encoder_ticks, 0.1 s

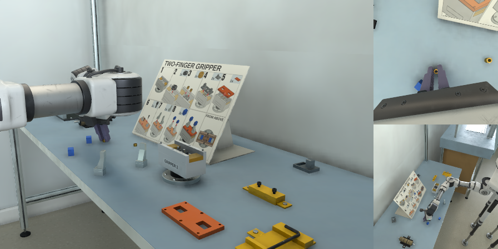R joints -14 89 -91 87 70 -77 59, 603 543 816, 27 27 -92, 70 -71 -1, 10. Torso joints 554. Base. Camera 433 -623 1141, 36 90 -24, 93 -37 0
1887,3059,1018,3040,2846,1172,2723,10,554,0,0,2048

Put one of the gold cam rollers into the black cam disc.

1890,3066,1027,3043,2853,1163,2720,0,554,0,0,2048
